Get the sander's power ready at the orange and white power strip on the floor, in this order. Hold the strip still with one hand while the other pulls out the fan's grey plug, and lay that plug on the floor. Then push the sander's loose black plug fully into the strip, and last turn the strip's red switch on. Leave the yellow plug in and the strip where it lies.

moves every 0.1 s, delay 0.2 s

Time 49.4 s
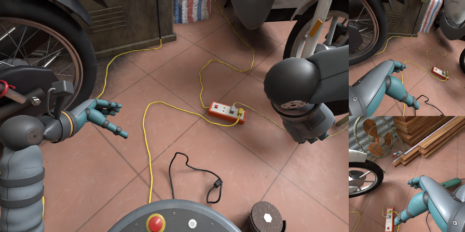C556 R568584314519569570573538443096t515488623i521606624m504606625r487607622l472604602e588509273 L462608320572568511535478409096t515512623i521394624m504394625r487393622l472396602e429610238

hold
Lt507496501i500497499m500499500
Lt537474501i501491496m500491499r500496499
Lt558443487i503475486m500478495r499487495l497496497
Lt551418467i505469479m500461482r497472485l494491493
Lt512411453i505470475m500464479r496469480l490484486
Lt487437463i503485485m501480487r496478484l491484485
Lt479467481i501496496m501493493r498491492l494492492
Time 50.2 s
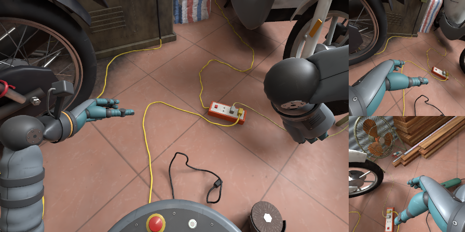C556 R568584314519569570573538443096t515488623i521606624m504606625r487607622l472604602e588509273 L462608320572568511535478409075t573462613i524373613m504371620r486379616l470394601e429610238

Lt487490496i501498498m500501501l497497497
Lt494502506i501507506m500530518r500513510l499501500
Lt491510513i502519515m500585512r503561520l502525513
Lt484517515i502528519m501605470r506598491l512567505
Lt478518511i502520513m501576441r507587450l517578471
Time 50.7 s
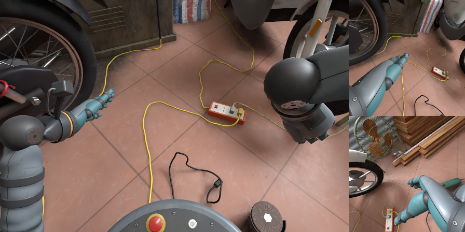C556 R568584314519569570573538443096t515488623i521606624m504606625r487607622l472604602e588509273 L462608320572568511535478409021t558401580i527363604m504367618r483365607l461383592e429610238

Lt481512505i500513507r504544439l511552450
Lt490507502i500506502l506515460
Lt497502501m500500494r500499488l503499483
Lt500502501i500501500m500499497l501499495
Re497496500 Lt500502500
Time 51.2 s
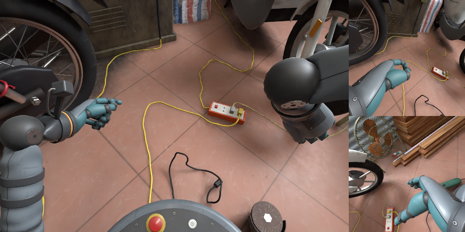C556 R568584314519569570573538443096t515488623i521606624m504606625r487607622l472604602e588509273 L462608320572568511535478409000t533420594i529390621m505461566r490462560l477463558e429610238

Re492490499 Lt500502500
R500499499e489487498
R502500498500502502500t500505501i500495501m500494500r500495500l500496502e492488495 L505501502501502500500
R506503496501505505500t500511501i500489501m500489500r500489500l500492504e502495491 L514505507503505501500
R511506495501508508500t500511501i500488501m500488500r500488500l500492504e515504488 L520508511504507502500
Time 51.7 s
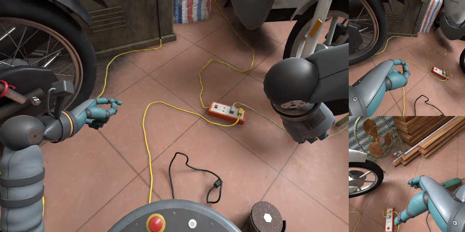C556 R568584313519569570573538443096t515488623i521606624m504606625r487607622l472604602e584505272 L462608321572568511535478409000t533422594i529390621m505460564r490462559l478462555e429610239

R515508494501510511500t500512500i500488500m500488500r500488500e525511483 L522509512505508502500
R517509493502512513500t500512500i500489500m500488500r500488500l501494503e528515480 L523508512505508503500
R517510492502513513500t500512500i500489500m500488500r500488500l501490503 L523509512505508503500
R516510493502512513500t500513500i500489500m500488500r500488500l500486502 L524509511505508503500
R516510494502512513500t500512500i500489500m500488500r500488500l500485501 L523509510505508504500
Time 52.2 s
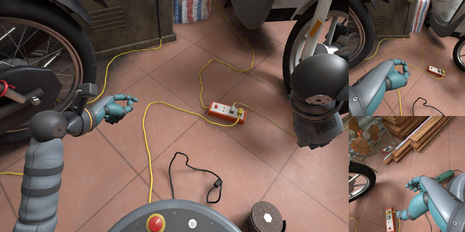C556 R574588311518571568556550434070t515504624i521588626m504589625r488590622l472595607e593508265 L472612326571570507524485404000t533422594i529390621m505460564r490462559l478462555e432610243

R515509495502512513500t500510500i500488500m500488500r500488500l500489500 L524509510506508504500
R514509496502513513500t500509500i500488500m500488500r500488500l500489500 L524509510506509504500
R513509497501513513500t500509500i500494500m500495500r500495500l500495500 L524509510505509505500
R511509498501513512500t500503500i500496500m500496500r500496500l500496500 L523509509506509506500
R510509499501513512500t500503500l500497500 L524509508507509506500
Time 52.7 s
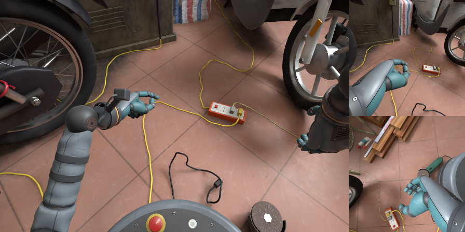C556 R584595308516573567524563426035t515521624i521571626m504571625r488571622l473575609e608523252 L487619332567575502509496400000t533422594i529390621m505460564r490462559l478462555e438612249

R510509500501513512500t500503499i500496499m500497499 L524509508507509506500
R509509501501513512500t501512497i500492498m500496499 L524509509507509506500e501496515
R508509502501513512500t500501500i500500499m500499500 L524510508507509507500e499495516
R507509503501513512500i500503501m500501501 L523510507508509508500e505495514
R506509504501513512500 L524510507509510508500e507495514
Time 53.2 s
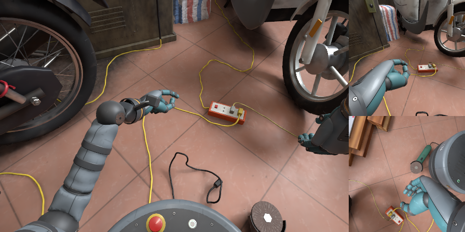C556 R590601309514575564490566425021t515529624i521564625m504565625r488567622l472569609e614540243 L500625337557582501490507401000t533422594i529390621m505460564r490462559l478462555e442611256

R504509506501513512500m500501500 L525510506509510508500e504493517
R503510508501513512500 L525510506509510509500e503491519
R502509511501514511500 L523510506509511509500e503490520
R500509512501514511500 L521510506510511509500e506491518
R499508512501513512500 L520510506510510509500e510493514
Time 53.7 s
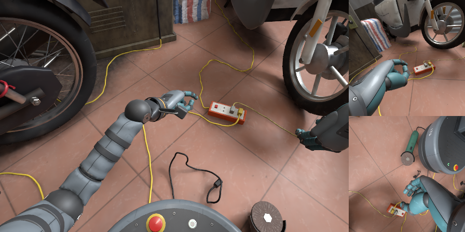C556 R591605311512578562457560433024t515527624i521567626m504566625r488567622l472569609e613556240 L511629341544590504470519407000t533422594i529390621m505460564r490462559l478462555e442605265

R498508512501513512500 L520509505510509509500
R498508514501514512500 L518508504509508508500
R496509517501514512500 L513506503507507507500
R494510520500514511500 L508503502504505504500
R491510523500514511500
